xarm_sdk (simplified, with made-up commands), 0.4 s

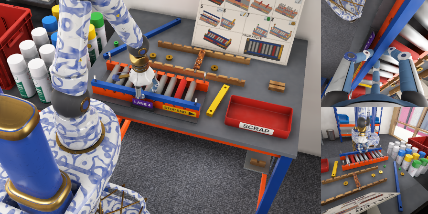R 337 -103 65, 9 1 -100, 99 5 9, 26, tips 0 -10 145, 20 18 147, -20 18 148. Base. Camera -529 -518 1077, 61 25 -75, 36 -93 -1
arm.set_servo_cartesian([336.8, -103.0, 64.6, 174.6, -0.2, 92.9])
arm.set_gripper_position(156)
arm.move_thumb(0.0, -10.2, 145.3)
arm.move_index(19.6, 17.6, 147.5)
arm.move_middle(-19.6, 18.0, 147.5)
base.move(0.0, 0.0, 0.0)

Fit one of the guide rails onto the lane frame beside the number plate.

arm.set_servo_cartesian([342.8, -102.3, 64.6, 174.5, -0.1, 92.9])
arm.set_gripper_position(176)
arm.move_thumb(0.0, -14.2, 145.8)
arm.move_index(22.3, 16.9, 146.9)
arm.move_middle(-21.3, 16.9, 146.9)
